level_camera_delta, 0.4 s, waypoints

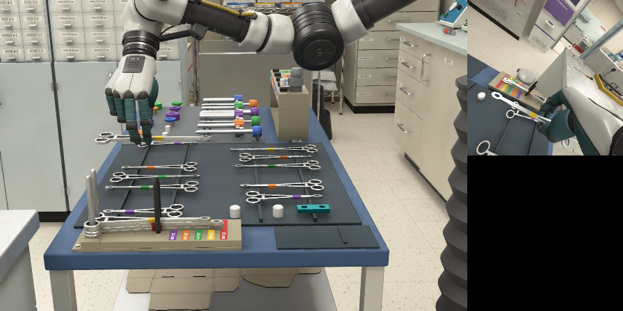R -159 281 993, 0 100 0, -13 0 -99, 8, tips 15 34 124, 24 54 125, 7 58 125, -10 42 56, -22 41 51. Base. Camera 426, 0 31 95, 100 1 0

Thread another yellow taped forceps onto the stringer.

R501493404500497500492t502514496i498493498m499494497r500500500l501499501 B500500500
